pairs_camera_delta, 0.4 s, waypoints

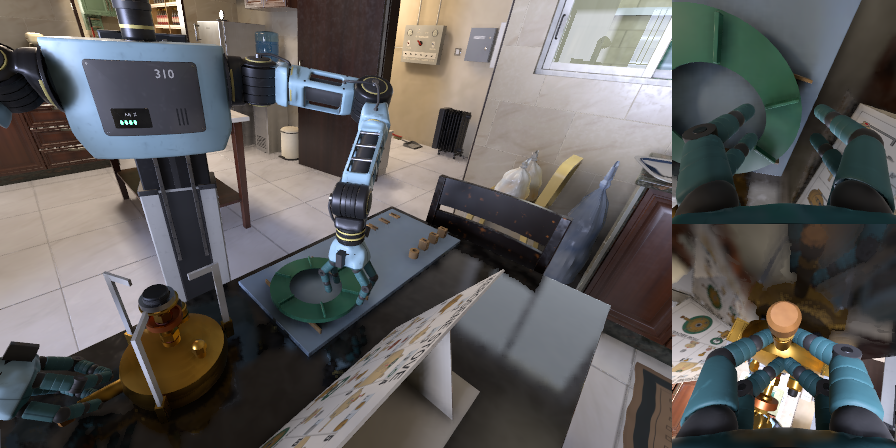R -376 256 479, 66 39 65, -67 -8 73, 15, tips 18 -16 130, 19 14 130, -19 5 130, -19 -5 130. L 27 147 695, -2 87 49, 87 25 -42, 61, tips 19 39 131, 19 -38 131, -19 -39 131, -19 39 131. Base. Camera 1302, 5 -86 -51

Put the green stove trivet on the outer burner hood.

R: position x=+0 y=+0 z=+0 rotation rx=+0.0 ry=-0.1 rz=+0.0 grip=-15 thumb thumb_x=+0 thumb_y=+13 thumb_z=-5 index index_x=+2 index_y=-21 index_z=-10 middle middle_x=+0 middle_y=-21 middle_z=-12 ring ring_x=+0 ring_y=+22 ring_z=-12 | L: position x=-2 y=+26 z=+16 rotation rx=+0.0 ry=-0.2 rz=-0.1 grip=-1 thumb thumb_x=+0 thumb_y=+0 thumb_z=+0 index index_x=+0 index_y=+0 index_z=+0 middle middle_x=+0 middle_y=+0 middle_z=+0 ring ring_x=+0 ring_y=+0 ring_z=+0 | base forward=+0 left=+0 turn_left=+0.0
